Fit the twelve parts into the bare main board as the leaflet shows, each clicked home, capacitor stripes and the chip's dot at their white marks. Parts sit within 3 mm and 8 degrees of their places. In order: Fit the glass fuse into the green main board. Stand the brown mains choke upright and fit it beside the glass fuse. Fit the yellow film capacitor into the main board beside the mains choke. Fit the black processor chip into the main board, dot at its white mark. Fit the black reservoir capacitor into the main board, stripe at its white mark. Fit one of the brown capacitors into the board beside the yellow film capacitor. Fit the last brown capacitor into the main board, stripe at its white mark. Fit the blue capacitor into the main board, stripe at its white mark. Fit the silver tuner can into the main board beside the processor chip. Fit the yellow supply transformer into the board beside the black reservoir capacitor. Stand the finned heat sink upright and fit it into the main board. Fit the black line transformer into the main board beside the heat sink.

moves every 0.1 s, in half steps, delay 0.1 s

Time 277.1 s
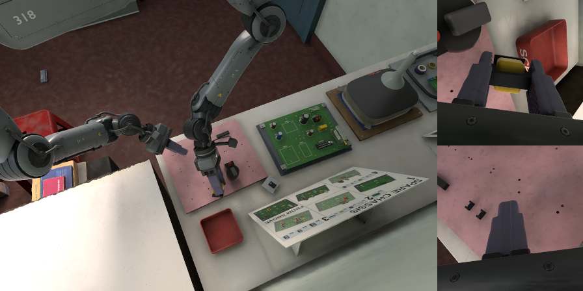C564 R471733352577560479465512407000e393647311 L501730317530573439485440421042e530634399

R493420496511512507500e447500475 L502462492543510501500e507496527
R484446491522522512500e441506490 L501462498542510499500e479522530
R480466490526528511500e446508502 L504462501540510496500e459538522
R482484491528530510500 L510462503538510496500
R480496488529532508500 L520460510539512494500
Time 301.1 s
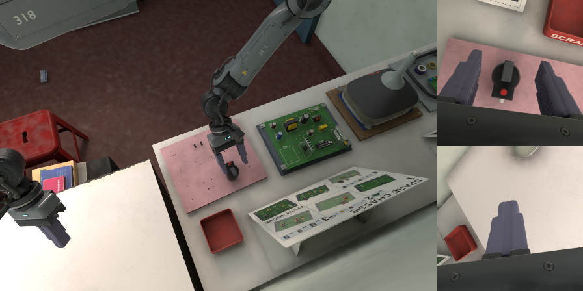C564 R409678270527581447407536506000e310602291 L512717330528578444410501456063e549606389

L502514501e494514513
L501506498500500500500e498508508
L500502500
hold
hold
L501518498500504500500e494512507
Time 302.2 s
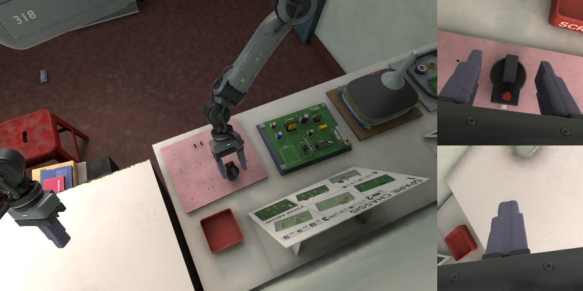C564 R409678270527580447407536506000e310601291 L513729330525578443409500460063e544617395

L500516500e491516512
L500504500
hold
L500500500500500500460
L500500500500500500460
L500500500500500500460
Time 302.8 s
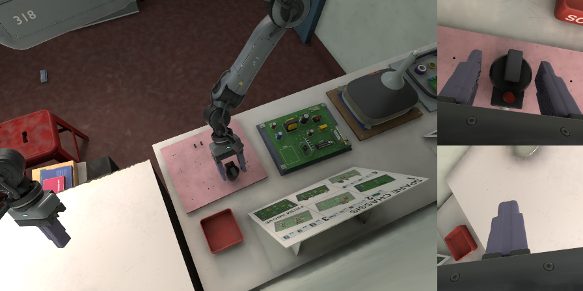C564 R409678270527581447407536506000e310602291 L513733330525578443408500460063e542621398

hold
L500500500500500500460
L500500500500500500460
L500500500500500500490
L500500500500500500490
L500500500500500500490
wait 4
L500476500e508492523
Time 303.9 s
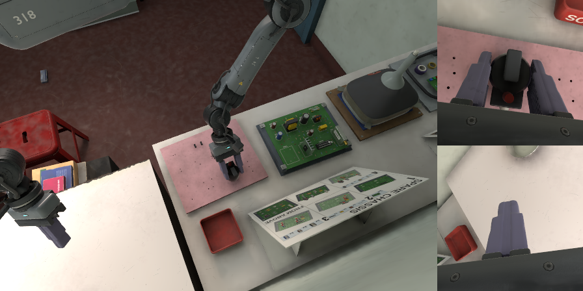C564 R409678270527581447407536506000e310601291 L513733330525578443408500460043e542621398

L502450501e519480536
L517434505
L537430508500502500500
L562448515500504500500
L582474525
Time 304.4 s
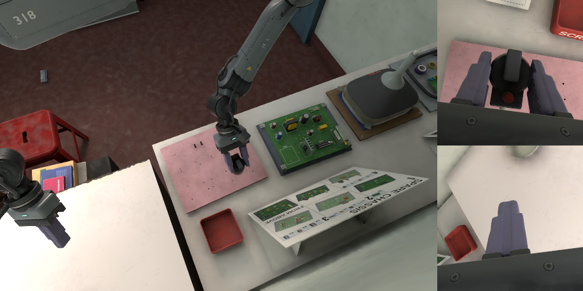C564 R409678270527581447407536506000e310601291 L518718331524579443408500461043e548613406

L592490529500504500500
L592496527
L593498525500504500500
L594498528e510468525
L594500528500502500500
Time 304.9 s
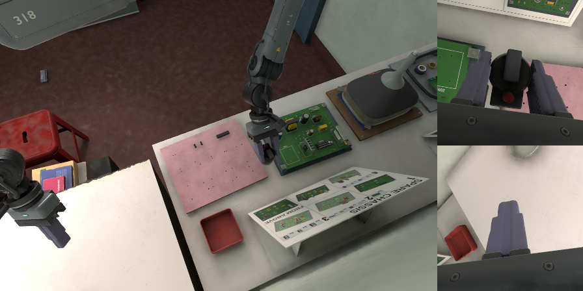C564 R409678270527581447407536506000e310602291 L543717339522579442407500464043e553602418

L590504527501504498500
L579516523
L561526519500502500500
L533528509
L510526503
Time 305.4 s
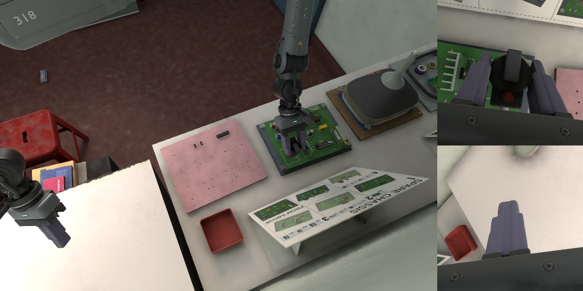C564 R409678270527581447407536506000e310602291 L564721345521579442406500466043e554598421

L500518500
L500510500
L502504501
L500502500
hold
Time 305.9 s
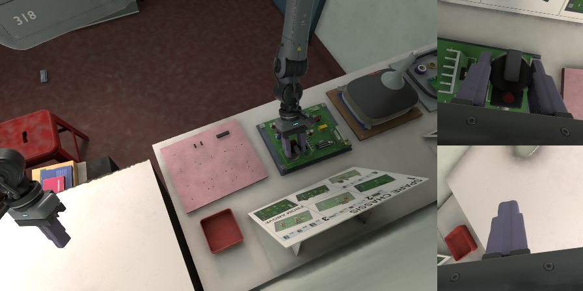C564 R409678270527581447407536506000e310602291 L565725345521579442406500466043e553602419

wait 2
L499500502
L498502499498502499500
L498504499
L500506500
L502508501
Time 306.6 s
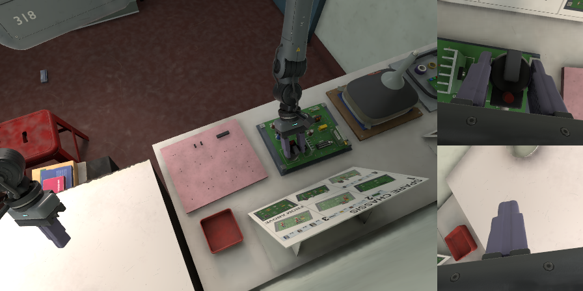C564 R409678270527581447407536506000e310602291 L564726345521578441406500467043e553603419

L500508500
hold
hold
hold
L499504502
L498510501
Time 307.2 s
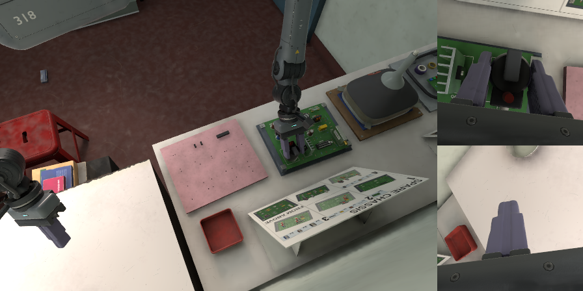C564 R409678270527581447407536506000e310602291 L564727345521578441406500467043e552604418

L496510501
L495514503
hold
hold
L496508501
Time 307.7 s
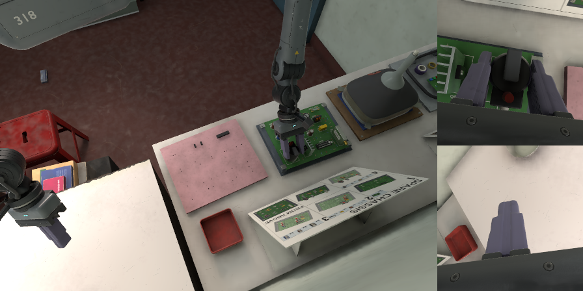C564 R410678270527580447407536506000e310602291 L564728345521578441406500467043e552605418

L498504501
hold
hold
L498502501
hold
hold
L498500499
L498498499500500500512
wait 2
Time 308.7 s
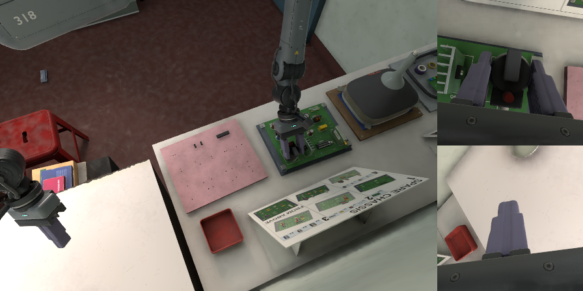C564 R409678270527581447407536506000e310602291 L564728345521578441406500467043e552605418

hold
hold
hold
L502496501
L502478501
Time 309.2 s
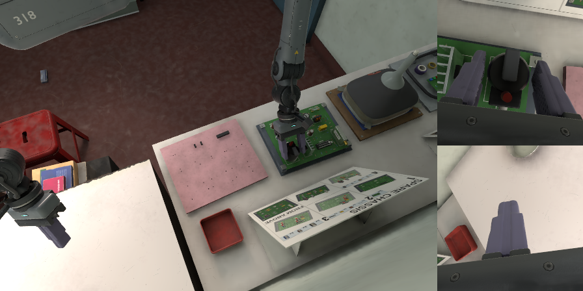C564 R409678270527581447407536506000e310602291 L564728345521578441406500467055e552604418

L502456501e512464518
L501432502
L503416505500500500507
L510418524
L522426541500500500517
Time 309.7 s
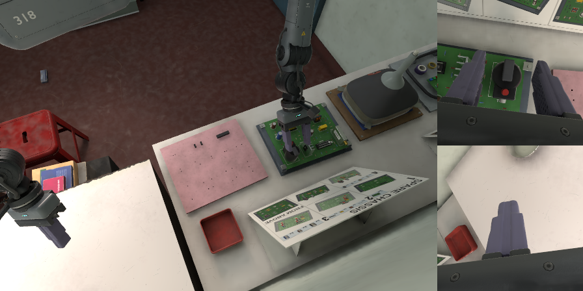C564 R409678270528581447407536506000e310602291 L565711346521578441406501467055e554594426

L532440558
L537450570499500502522
L536456574
L538456575500500500509
L537456570
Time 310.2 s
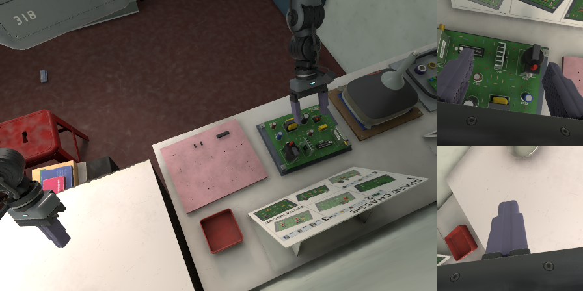C564 R409678270528581447407536506000e310601291 L574696364521578441406500466088e550580446

L535462563500500500504
L524472548
L516480531
L508490517
hold
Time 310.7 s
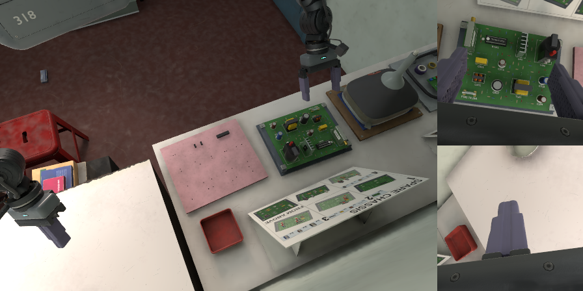C564 R409678270527581447407536506000e310602291 L581687378521578441406500466094e543572458

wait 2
R500500500500500500540
R500500500500500500540
R500500500498500499540
R500500500498500499540
R499500502500500500540
